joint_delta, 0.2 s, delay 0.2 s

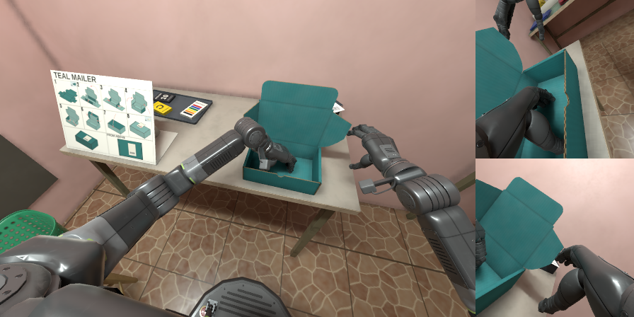R joints 22 42 -19 114 27 -38 21, 563 -223 937, 61 20 -77, 73 23 64, 88, tips 15 -5 124, 17 97 125, 4 99 125, -12 99 121, -28 99 105. L joints 50 14 -47 83 54 -72 -20, 519 -13 816, 1 1 -100, -42 91 1, 89, tips 15 5 124, 21 -99 125, 3 -100 124, -12 -99 122, -28 -98 106. Torso joints 270. Base. Head 14 46. Camera 96 17 1356, 63 17 -76, 24 -97 -2

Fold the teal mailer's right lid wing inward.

R448380508600308370554501t501500500i504501500r500501500l500501500 L502495490484497489501498t500500500i501501500m501502503r500501500l500499500 T499 B500500501 E500499
